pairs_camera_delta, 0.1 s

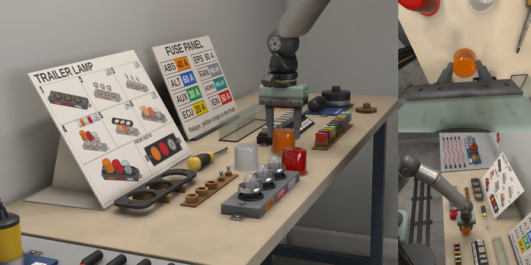R 208 2 1575, 4 97 23, -90 -7 43, 55. Camera 425, -4 -97 -23

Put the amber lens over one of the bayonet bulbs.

position x=-8 y=-24 z=-30 grip=-5
